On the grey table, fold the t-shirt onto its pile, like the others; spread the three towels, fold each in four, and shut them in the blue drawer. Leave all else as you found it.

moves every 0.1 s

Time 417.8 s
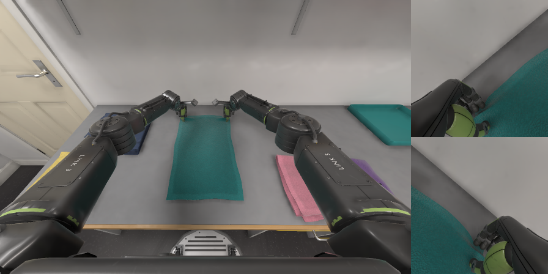C549 R530635405500600500494500600021t514528624i521563626m504564625r488564621l472566609e559568312 L466636405500600500493500400022t515472624i521436626m504435625r487437622l472435609e436570312 E500549

R501502493t501504500i500493499m500495500r500495500l500495500 L500502494t500496500i500508499r500506500l500505500
R500502493t501504500i500492499m500494500r500495500l500495500 L500502493t500496500i500507499m500505500r500506500l500505500
Rt501503500i500492499m500494499r500495500l500495500 Lt501495500i500505500m500505500r500506500l500505500
Rt501503501m500495500r500495500l500495500 Lt501496500i500505500r500506500l500505500
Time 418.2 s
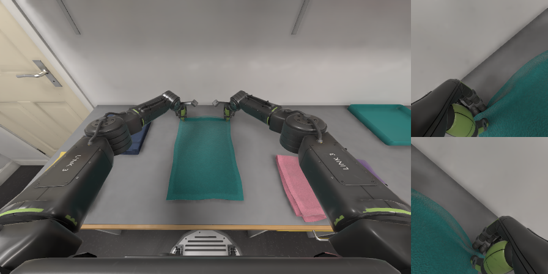C549 R530635404500600501494499600009t514532624i521556626m504558625r488558622l472559609e562568312 L466636404500600500493500400011t514467624i521442626m504441625r487445622l472441609e433570311 E500549

R500502497t501504500i500494500m500495500r500495500l500495500 Lt501496500i500505500m500505500r500506500l501505500
Rt501505500i500494499m500495500r500495500l500495500 Lt501495500i500507500m500505500r500506500l501505500
Rt501507500i500493499m500494500r500495500l500495500 Lt501494500i500507499m500505500r500506500l500505500
Ri500493498m500494499r500495500l500494500 Lt500493500i500508498m500505500l500505500
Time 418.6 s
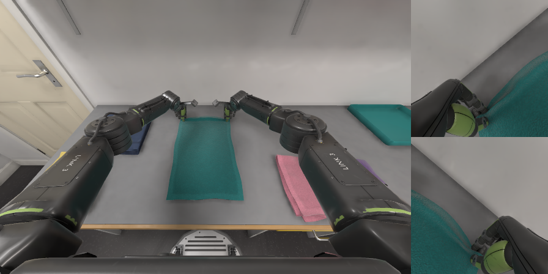C549 R530635404500600500494500600004t514534626i522552626m504553626r488552622l472553609e562568312 L466636404500600500493500400004t515465625i521448626m504445626r487452622l472447609e433570312 E500549

Rt501502499m500494499r500495500l500495500 Lt500492499i500507498m500506500l500505500
Rt501513496i499493497m500496498r500496500 Lt500497499i500504499m500506499
Rt503530488i498484493m501493496 Lt501494498m500503499
Rt506545476i497477488m501489493 Lt502476491i498512495m500506496
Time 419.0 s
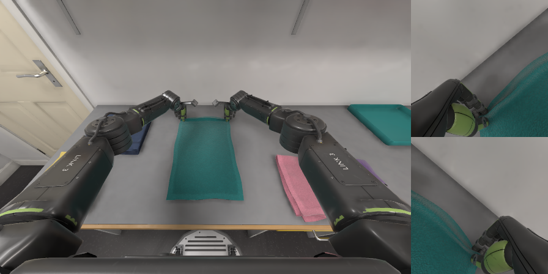C549 R530635404500600500494500600000t513535625i518551625m504551625r488547622l472549609e562568312 L466636404500600500493500400003t514466626i522449626m504447626r487453622l472451609e433570312 E500549

Rt508548472i498473486m501487493 Lt505460482i497520491m501510494
Lt507450471i496527486m501514492
hold
Lt507452471
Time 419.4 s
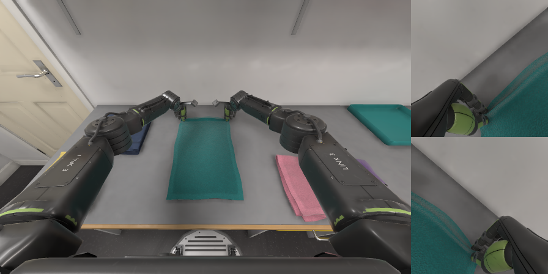C549 R530635404500600500494500600000t515537625i521551626m505550626r488547622l472549609e562568312 L466636404500600500493500400000t515463625i522449626m506447626r487453622l472451609e433570312 E500549

hold
R499502498t507547472m501486492 L500502498500501500500
R499499498 L500498498
R499495497501499500500i496473485 L500494497501500500500i496528485
R499490496i496472485m503487493 L500490497502500500500
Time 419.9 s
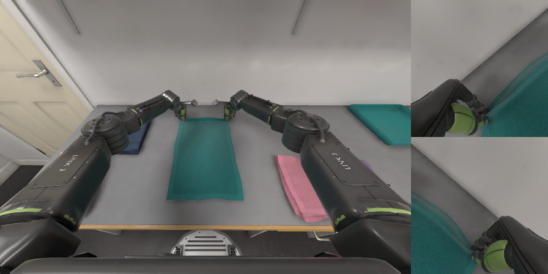C549 R530634403500600501493499600000t515539625i522551626m502549625r488547622l472549609e563567311 L466635403500600501493501400000t515463625i522449626m507447626r487453622l472451609e432569311 E500549

R500486496502500500500t507546472 L500485496
R501483495502500500500e510488500 L500482494501501500500t507452471e491489500
R500481493502499500500 L500480494502501500500
R500479493502499500500 L500479494502501500500
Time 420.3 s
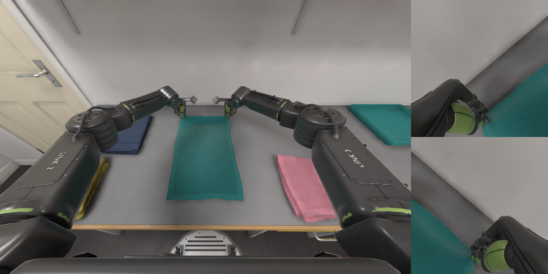C549 R530627402500600504492496600000t515539625i522551626m503549625r488547622l472549609e569562311 L466627402500600504492504400000t515462625i522448626m507447626r487453622l472451609e426565311 E500549

R500478492 L500477493502501500500
R500474491502499500500 L501474490502501499500
R500472488502499500500 L501471488502501499500
R500468484502498501500 L500468484502501500500
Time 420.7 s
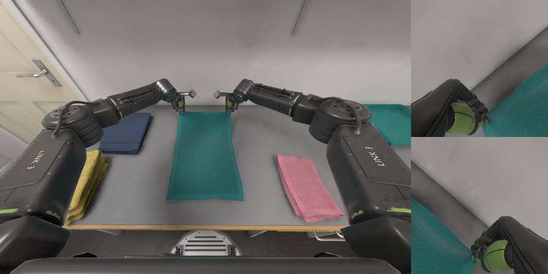C549 R530616398500600507491493599000t515539625i522551626m503549625r488547622l472549609e577556310 L467616398501600507490507401000t515462625i522448626m507447626r487453622l472451609e418560309 E500549

R500465480502498501500e521480493 L500466480502502500500e480481494
R501466477503499500500e521480492 L500467477502502500500
R500468476502499500500e519483491 L500469476502502500500
R500473476502498500500e517486491 L500473475502502500500
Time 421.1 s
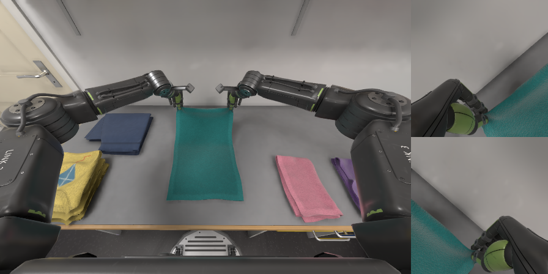C549 R530602389499599511489489599000t515539625i522551626m503549625r488547622l472549609e587548306 L467603389501599511488511401000t515462625i522448626m507447626r487453622l472451609e408551306 E500549

R500478475502498500500e517488490 L500477474
R500478474 L500478475502501499500
R500481474501499501500 L500482474502502499500
R500485474501498501500 L499485474501502500500
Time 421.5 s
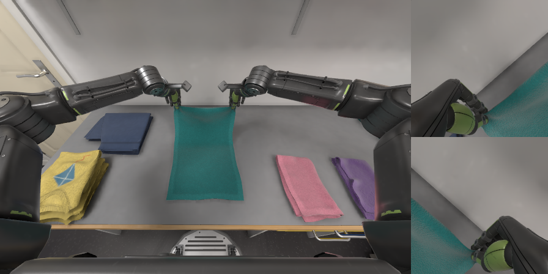C549 R529594378498599513487486598000t515539625i522551626m503549625r488547622l472549609e594543301 L466594378502599514486514402000t515462625i522448626m507447626r487453622l472451609e400548301 E500549

R500486475502498500500 L500486475501501500500
R500489477 L501488477501501500500
R500491480 L500491480501501500500
R500494488500500500500 L500495488
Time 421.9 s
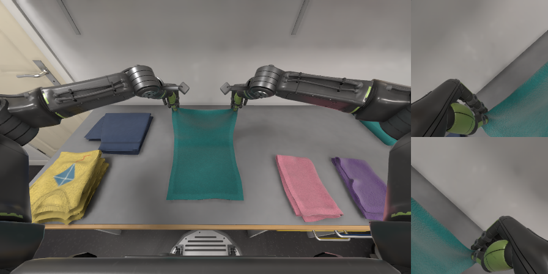C549 R529589369498599515485485598000t515539625i522551626m503549625r488547622l472549609e600541297 L466590369503599516484516403000t515462625i521448626m507447626r487453622l472451609e395546298 E500549

R500498495 L500498495
hold
hold
hold
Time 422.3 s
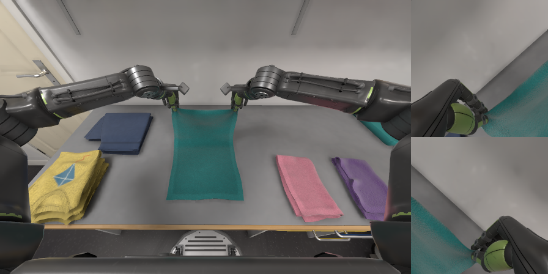C549 R530589368498599515485485598000t515539625i522551626m503549625r488547622l472549609e600541297 L466590369503599515484516402000t515462625i521448626m507447626r487453622l472451609e395546297 E500549

hold
L500498499
hold
L500498499
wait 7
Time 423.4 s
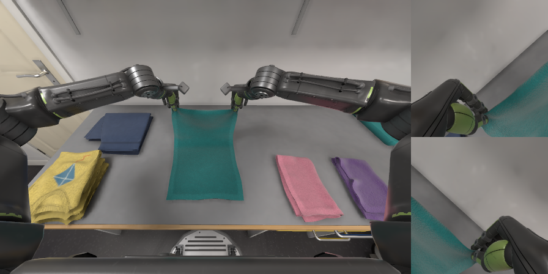C549 R530589368498599515485485598000t515539625i522551626m503549625r488547622l472549609e600541297 L466589369503599515484516402000t515462625i522448626m507447626r487453622l472451609e395546297 E500549

B496500500
B483500500
R500498497501500500500 B467501499
B457501499
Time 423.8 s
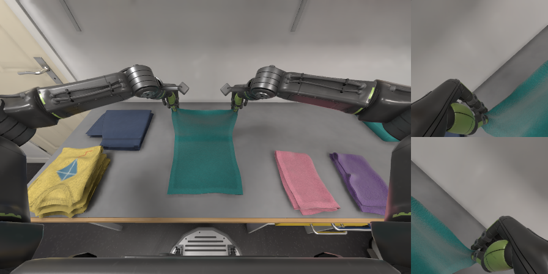C549 R529590367498599515485485598000t515539625i522551626m503549625r488547622l472549609e600540296 L466590367503599515484515402000t515462625i522448626m507447626r487453622l472451609e394546297 E500549

R500494492 B455501499
B461500500
B475500500
hold
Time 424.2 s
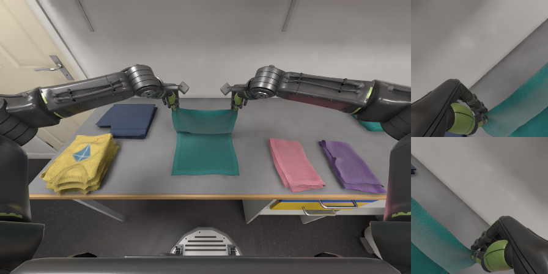C548 R530588370498599517485483597000t515539625i522551626m503549625r488547622l472549609e600541301 L466588370503599516484516403000t515462625i522448626m507447626r487453622l472451609e395546301 E500549

hold
hold
hold
hold
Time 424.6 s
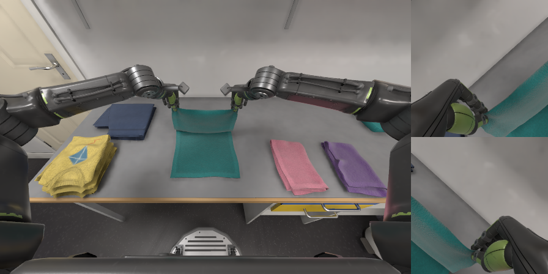C549 R529590368498599515485485598000t515539625i522551626m503549625r488547622l472549609e600541296 L466590368503599515484515402000t515462625i522448626m507447626r487453622l472451609e395546296 E500549

hold
hold
hold
hold
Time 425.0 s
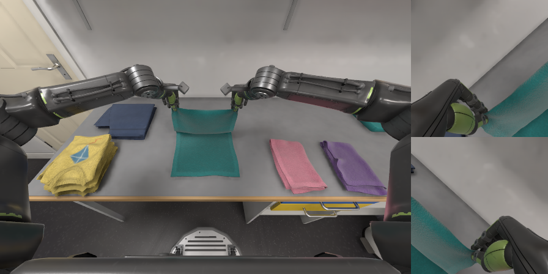C549 R530589369498599516485484598000t515539625i522551626m503549625r488547622l472549609e600541297 L466589369503599515484516402000t515462625i522448626m507447626r487453622l472451609e395546298 E500549

hold
hold
hold
hold
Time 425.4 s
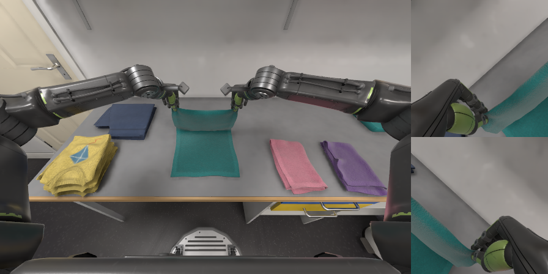C549 R530589368498599516485484598000t515539625i522551626m503549625r488547622l472549609e600541297 L466589369503599515484516402000t515462625i522448626m507447626r487453622l472451609e395546297 E500549

hold
R500501493501499500500 L499501493501500500500
R499503486502499500500 L498504485502501500500
R499505481502499501500 L498506481502501500500
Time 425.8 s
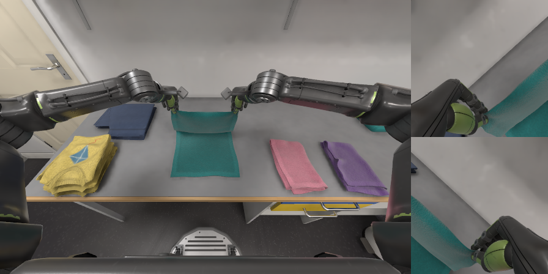C549 R529591365497598517484482597000t515539625i522551626m503549625r488547622l472549609e602542296 L466591365503598517484517403000t515462625i522448626m507447626r487453622l472451609e393547296 E500549

R499507480502499501500 L498507480502501500500
R500510480502499500500 L499510480502501500500
R500514480 L500514480
R500517479501500500500 L500518479501500500500
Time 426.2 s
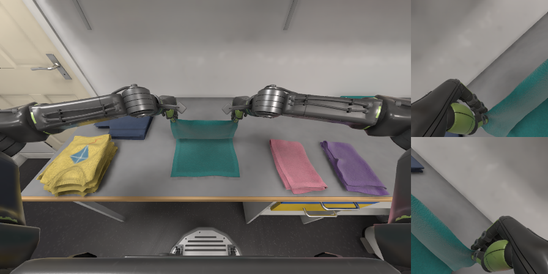C549 R529596357497598520483480596000t515539625i522551626m503549625r488547622l472549609e605545293 L466596357503598520483520404000t515462625i522448626m507447626r487453622l472451609e389550293 E500549

R500519478502500501500 L500520478502500500500
R501521478e506511495 L500520478502500499500
R501521479501500500500e505511497 L500521479e495509495
R500520480502500500500e503513498 L500521480502500500500
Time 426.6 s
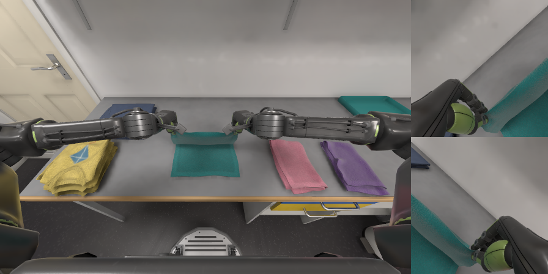C549 R529605347496597522483477596000t515539625i522551626m503549625r488547622l472549609e608550291 L466605348504597522483523404000t515462625i522448626m507447626r487453622l472451609e386555290 E500549

R500521482502500500500 L500520482
R500521483502500500500 L500521483502500500500
R500520484502500500500 L500520485
R500519486502500501500 L500519486502500500500
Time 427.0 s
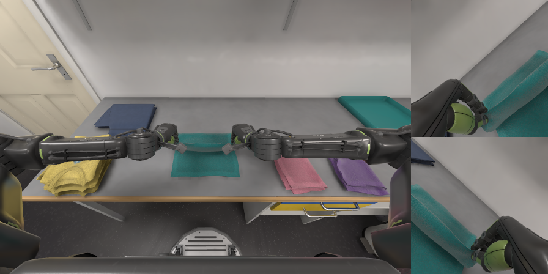C549 R529615341496597525483474595000t515539625i522551626m503549625r488547622l472549609e609557290 L466615341504597525483525405000t515462625i522448626m507447626r487453622l472451609e385561288 E500549

R501518488502500501500e500511498 L500518487
R501517489502500500500 L500517489502500500500
R500515491 L500516492
R500515492501500500500 L500514493501500499500
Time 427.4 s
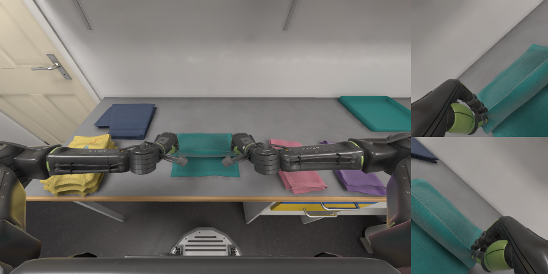C549 R529622337495596528483472595000t515539625i522551626m503549625r488547622l472549609e609562289 L466622337505596527483528405000t515462625i522447626m507447626r487453622l472451609e385567287 E500549

R500514493 L500514493501500499500
R500512494501500500500 L499513493502500500500e500506498
R500511494 L500511494
R500510495501500500500 L500510496
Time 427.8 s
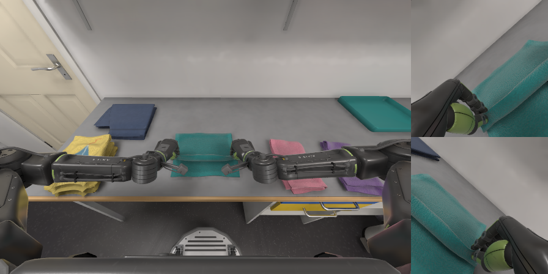C548 R529628334495596529483471594000t515539625i522551626m503549625r488547622l472549609e609566289 L466628334505595529484530406000t515462625i522447626m507447626r487453622l472451609e385570286 E500549

R500510497502500500500 L500509497501500500500
R500508498 L500508497
R500506498 L500506498
R500503498 L500503499
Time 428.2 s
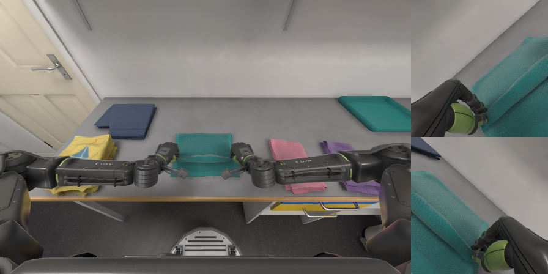C548 R529631334495595530483469594000t515539625i522551626m503549625r488547622l472549609e609569288 L466632334505595530484531406000t515461625i522447626m507447626r487453622l472451609e385573285 E500549

hold
hold
hold
R501499500499500500500t506541476i496475487m502490494r499502500l500502500 Lt506458475i497525487m498512493r500497500l499498500
R500499501498500500500t502520490i499495497m501503498r499511501l498509501 L500499500498500500500t502479490i499508495m498500497r500492500l498490501
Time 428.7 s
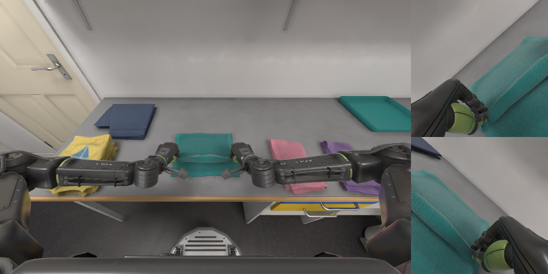C548 R529632334495596529483470594000t515539625i522552626m502549625r487548622l472550609e609569288 L466632334505595530484530406000t515461625i522447627m504447626r487452622l472450609e385573285 E500549

R500499501498500500500t500493499i499513500m501514500r499521501l499521501 L500499501497500500500t500507498i499488499m498487499r500483501l499479501
R500499501497500500500t500482500i499518500m501518500r500519501l500522500 L501499501497501501500t500518500i499482500m501485500r500482500l501478500
R500499501497500500500t500477501i498520499m502518500r501510499l502514499 L501499501497500501500t500522501i499481499m500482501r501487500
R500499501497500499500t500484501i499512499m501513500r501508499l501507499 L500498501497500500500t500515501i500489500m500490501r501491499l501493499
